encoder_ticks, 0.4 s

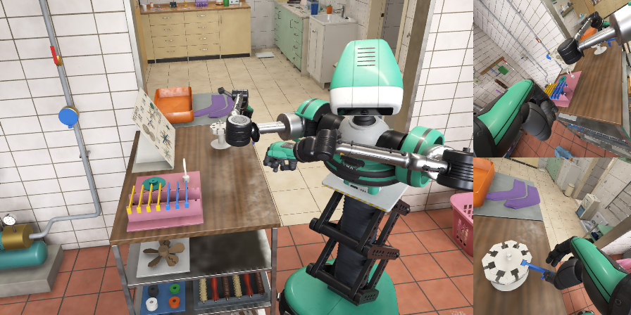R joints 105 21 84 122 -95 -53 24, 3 -667 136, 9 -25 -96, -95 -31 0, 14, tips 15 32 124, 23 61 125, 6 62 125, -10 40 66, -21 40 59. L joints -50 145 82 97 147 -46 -38, 453 -80 305, 0 -36 -93, -2 93 -36, 0, tips 21 -44 80, 17 -48 124, 6 -44 74, -10 -40 66, -22 -39 60. Torso joints 190. Base. Camera 1230 525 907, -62 -61 -49, -69 72 -4
3247,2285,2999,3438,964,1450,2320,14,15,32,124,23,61,125,6,62,125,-10,40,66,-21,40,59,1480,3701,2985,3156,3722,1526,1611,0,21,-44,80,17,-48,124,6,-44,74,-10,-40,66,-22,-39,60,190,0,0,2048

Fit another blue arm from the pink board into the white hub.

3312,2219,2921,3488,1023,1422,2086,14,15,32,124,23,62,126,6,62,125,-10,40,66,-21,40,60,1480,3701,2985,3156,3722,1526,1610,0,21,-44,80,17,-48,124,6,-43,74,-10,-40,66,-22,-39,60,190,0,0,2048
